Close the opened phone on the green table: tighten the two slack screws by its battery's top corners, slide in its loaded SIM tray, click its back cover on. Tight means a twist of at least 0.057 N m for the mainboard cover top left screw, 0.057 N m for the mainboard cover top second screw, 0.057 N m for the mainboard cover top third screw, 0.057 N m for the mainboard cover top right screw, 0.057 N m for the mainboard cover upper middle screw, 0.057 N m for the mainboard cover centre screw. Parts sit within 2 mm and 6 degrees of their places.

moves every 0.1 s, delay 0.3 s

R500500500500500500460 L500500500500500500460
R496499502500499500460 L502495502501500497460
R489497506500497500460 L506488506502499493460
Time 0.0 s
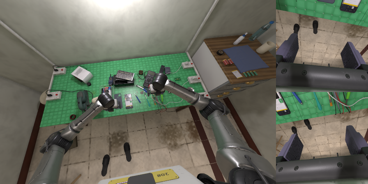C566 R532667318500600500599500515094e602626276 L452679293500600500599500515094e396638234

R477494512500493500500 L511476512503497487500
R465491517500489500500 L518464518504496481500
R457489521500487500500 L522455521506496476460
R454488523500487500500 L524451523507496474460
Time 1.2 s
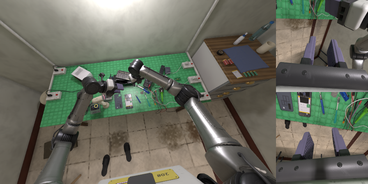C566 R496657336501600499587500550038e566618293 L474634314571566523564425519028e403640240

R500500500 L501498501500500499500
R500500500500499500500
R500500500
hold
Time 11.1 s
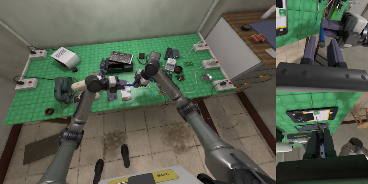C566 R495643323446582482532500405012e573636277 L481631318578556526553417518028e409642241

L513509504
L508506502
L504503501
L501501501
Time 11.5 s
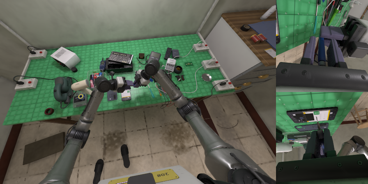C566 R495643323446582482532500405012e573636277 L489638321579555526552417518028e416644243

hold
L500500500500500500497
hold
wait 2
L500501501500500500497
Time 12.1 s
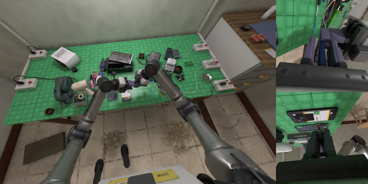C566 R495643323446582482532500405012e573636277 L491639321579555526552417518028e418645243

hold
L501500500500500500497
hold
L501500500500500500497
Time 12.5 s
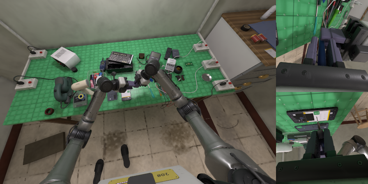C566 R495643323446582482532500405012e573636277 L491639321579555526552417518022e418645243

hold
L500500500500500500497
hold
L501500500500500500497
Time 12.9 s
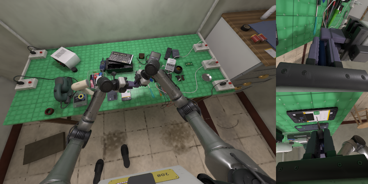C566 R495643323446582482532500405012e573636277 L491639321579555526552417518016e418645243

hold
hold
hold
hold
hold
R499500500500500500522
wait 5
